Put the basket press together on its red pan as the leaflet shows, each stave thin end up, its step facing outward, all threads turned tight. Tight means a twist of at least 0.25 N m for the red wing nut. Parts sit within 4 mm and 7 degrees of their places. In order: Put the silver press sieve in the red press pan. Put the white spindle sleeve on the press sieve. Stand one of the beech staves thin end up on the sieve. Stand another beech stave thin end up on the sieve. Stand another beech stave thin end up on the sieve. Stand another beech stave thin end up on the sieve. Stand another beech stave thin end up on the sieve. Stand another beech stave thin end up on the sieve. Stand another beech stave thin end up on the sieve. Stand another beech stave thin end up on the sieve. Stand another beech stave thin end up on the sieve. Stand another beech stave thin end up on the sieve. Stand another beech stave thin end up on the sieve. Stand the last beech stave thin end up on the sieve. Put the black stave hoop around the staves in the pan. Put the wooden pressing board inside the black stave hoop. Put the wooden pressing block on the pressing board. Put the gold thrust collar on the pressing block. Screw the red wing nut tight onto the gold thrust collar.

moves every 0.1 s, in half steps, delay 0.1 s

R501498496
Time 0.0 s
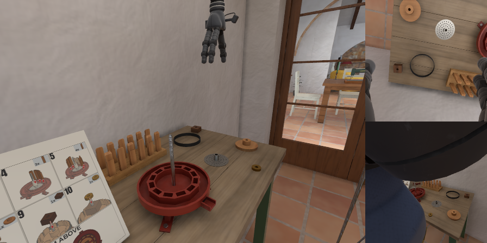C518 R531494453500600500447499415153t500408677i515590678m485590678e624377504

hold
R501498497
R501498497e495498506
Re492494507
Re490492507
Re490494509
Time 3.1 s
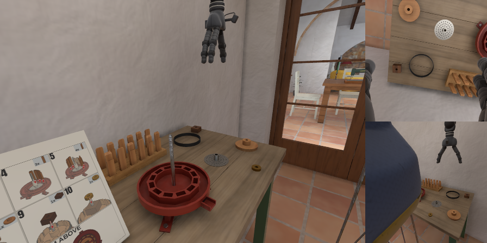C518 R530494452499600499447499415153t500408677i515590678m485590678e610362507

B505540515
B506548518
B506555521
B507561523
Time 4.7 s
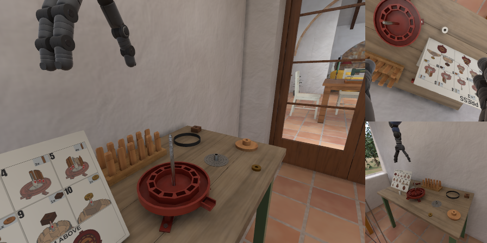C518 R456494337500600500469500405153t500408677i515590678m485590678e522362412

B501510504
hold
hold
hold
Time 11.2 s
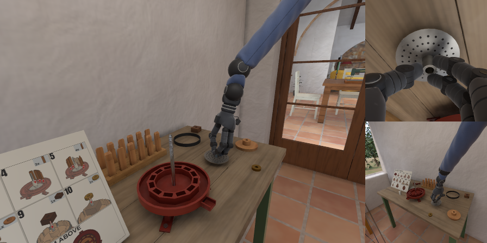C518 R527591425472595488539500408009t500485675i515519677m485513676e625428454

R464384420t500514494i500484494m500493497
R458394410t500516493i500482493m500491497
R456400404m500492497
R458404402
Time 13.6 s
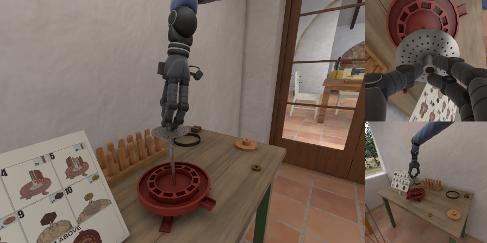C518 R483537370480596482539491408008t500485675i515519678m485512676e578421452

R502524498
R502532498
R502546498498502506500
R504562498495502512500
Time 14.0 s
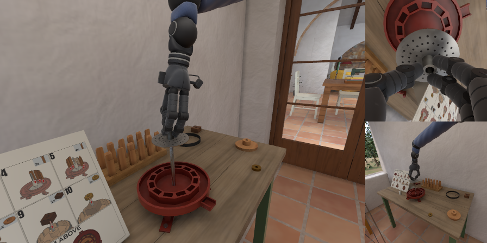C518 R483542370480596482539492409008t500485675i515519678m485512676e577424451

R506576500493502518500i500484494m500496499e546540506
R506582500491502520500
R504584498493502518500
R504584498
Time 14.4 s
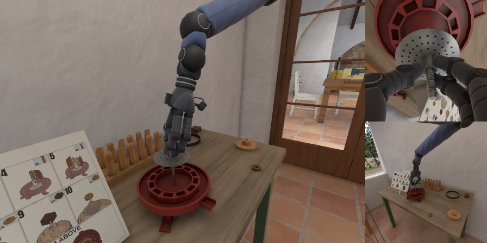C518 R483559370470593478539491408008t500485675i515519678m485512676e583432452

R500578498498500506500
R500568496e486528493
R502552498e490522494
R502534498
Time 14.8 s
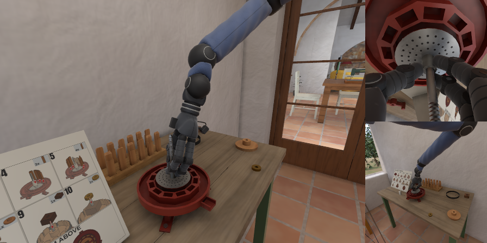C518 R483577370466591476539491408008t500485675i515519678m485512676e582440451

R502520498t500510496
hold
hold
Rm500497499
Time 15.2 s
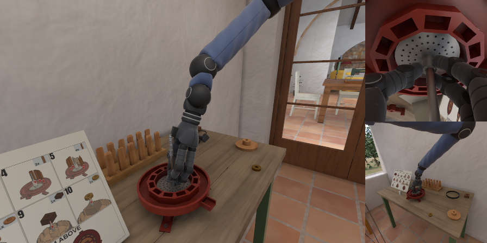C518 R483582370465591476539491408008t500485676i515519678m485512676e581443450

hold
R502498498t500505498i500492497m500499499
R502500498t500500499i500499500m500500499
Rt500499500i500501500m500502500
R502496498t500498500i500503500m500503501
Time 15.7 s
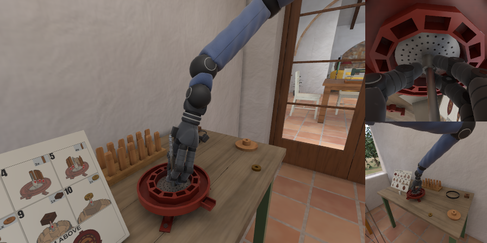C518 R483582370465591476539491408010t500483676i515519678m485512676e581443450

R506486500t500497500i500504500m500504501
R516470503t500491500i500508500m500510501
R533450511t500485500i500513500m500518501
R553434518i500509500
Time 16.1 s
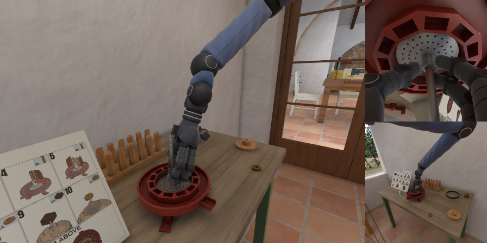C518 R485580371465591477539491408020t500479676i515524678m485517677e584442451

R559430521m500510501
R551434518e570464509
R514446503502500496500e522474505
R465462486504500494500t500499501e456486498
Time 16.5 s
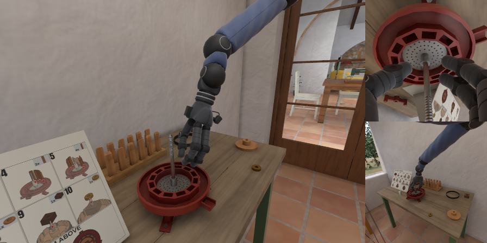C518 R496566375464591477539492408044t500467676i515533678m485533678e600434454

R428482465506498490500e403512488
R412496446509498486500e371536478
R415506430509500484500
R432512417511500485500
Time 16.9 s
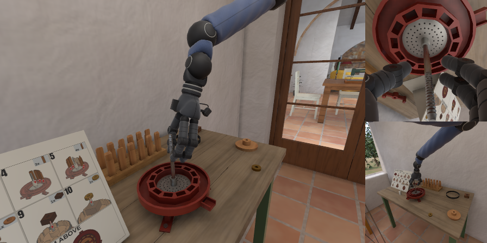C518 R484562370471593480539493408045t500465677i515533678m485533678e583436452

R448516408511500485500
R460520402511498485500
R465522397511498485500e353522427
R469526395511500485500e356520418
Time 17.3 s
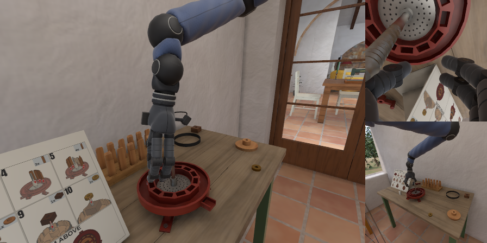C518 R472566352481597486539495408045t500465677i515533678m485533678e552442441

R471528393511500485500e362522408
R473532393511500485500
R473536395511498485500
R477542399511498485500
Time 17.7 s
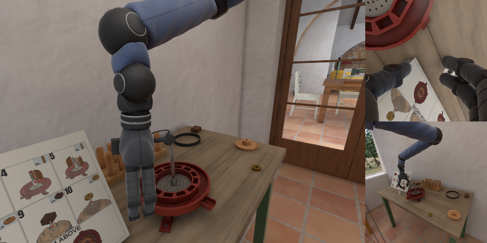C518 R466573330492599494539497408045t500465677i515533678m485533678e522447422

R483540425510500490500
R490538454506500496500
R497524480502500498500
R502508494e494502492
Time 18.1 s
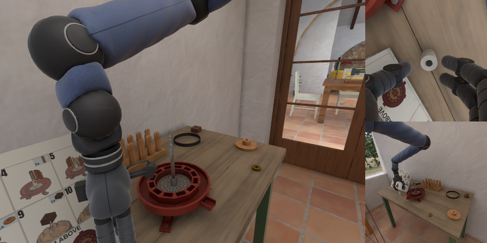C518 R462582314500600500539500408045t500466677i515533678m485533678e506455403

hold
hold
hold
hold
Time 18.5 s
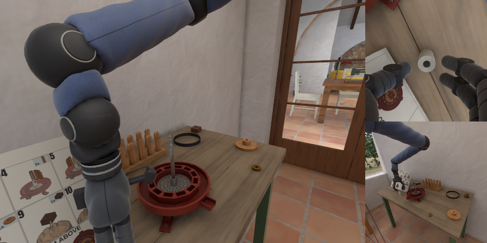C518 R462583314500600500539500408045t500466677i515533678m485533678e504455402

hold
R504498498
hold
hold
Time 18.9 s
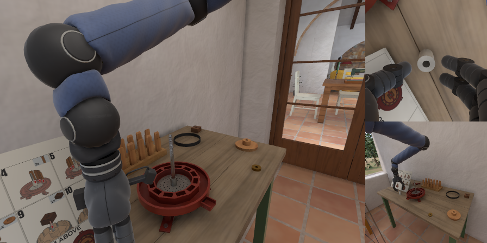C518 R462583314500600500539500408045t500466677i515533678m485533678e504455402

hold
R500514500t500506500i500495500m500495500
R500528500
R502532500t500506500i500495500m500495500
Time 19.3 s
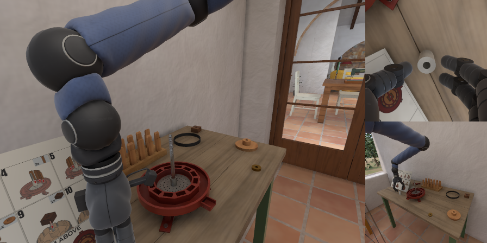C518 R462586314500600500539500408040t500469677i515530678m485531678e505455402

R502526500t500506500i500495500m500495500
R502516498t500506500i500495500m500495500
Rt500506500i500495500m500495500
R500498498t500506500i500495500m500495500
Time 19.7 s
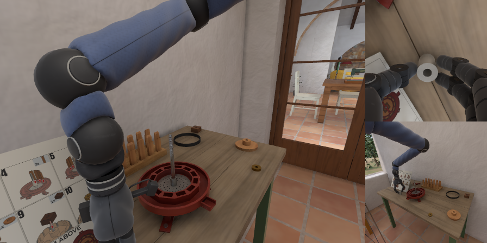C518 R462591314500600500539500408026t500476677i515524678m485525678e505459401

Rt500501500i500495500m500499500
Ri500495500
Rt500505498i500498499m500496499
Rt500510496i500497498m500493498
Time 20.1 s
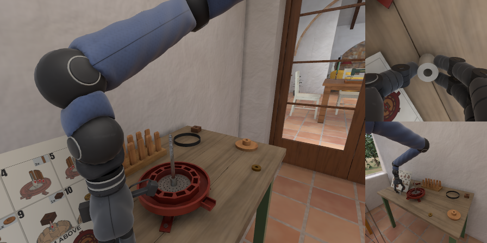C518 R462591314500600500539500408023t500477677i515520678m485524678e505459401

R502494498t500511496i500496498m500492498
R502474498i500495498
R502448502i500494498
R509416518e509448532
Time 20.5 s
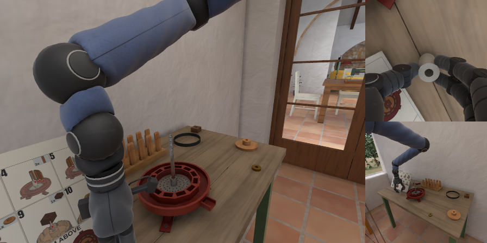C518 R462587314500600500539500408020t500480676i515521678m485523678e505458401

R518394539t500509497i500493498m500491497e522432549
R525382559t500511497i500492498e539420566
R533388575t500512496i500491497m500490496
R536394586m500490497
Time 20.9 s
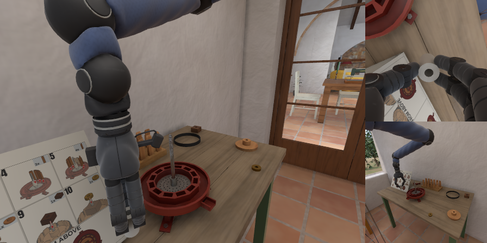C518 R466565324499600500539500408020t500480677i515521678m485523678e510445411

R538402592
R540406594
R540410594e589440568
R538416590e589440562
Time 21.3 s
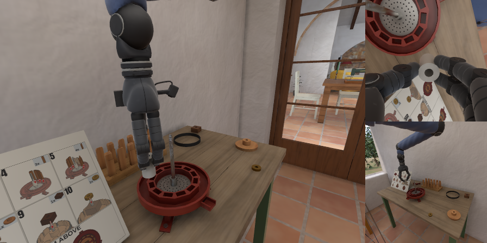C518 R474545344499600500539500408020t500480676i515521678m485523678e527431428

R536422585e584446552
R529438567
R518454545
R511480522
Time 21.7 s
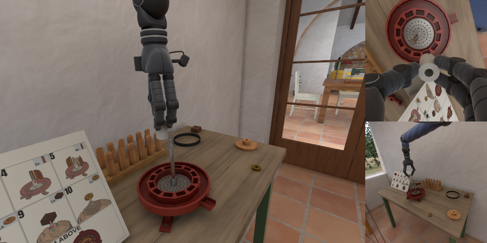C518 R480531360499600499539500408020t500480676i515521678m485523678e545419440

hold
hold
hold
R509498518e514452505
